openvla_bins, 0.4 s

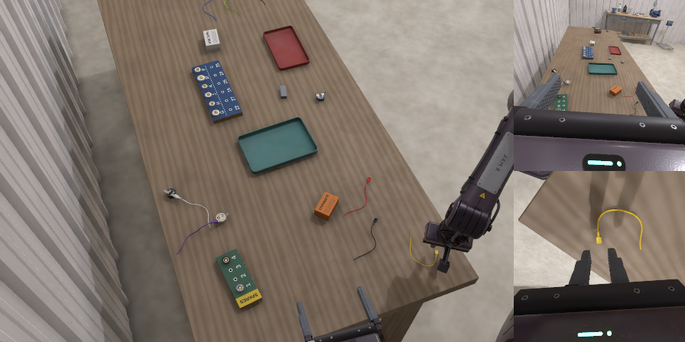R 488 197 1452, 12 33 94, -96 -21 19, 24. L 143 251 1047, -21 -68 70, 97 -23 7, 110. Base. Camera 1380, -4 -56 -82

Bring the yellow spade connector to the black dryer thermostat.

128 131 133 128 128 128 56 128 128 128 128 128 128 255 128 128 128
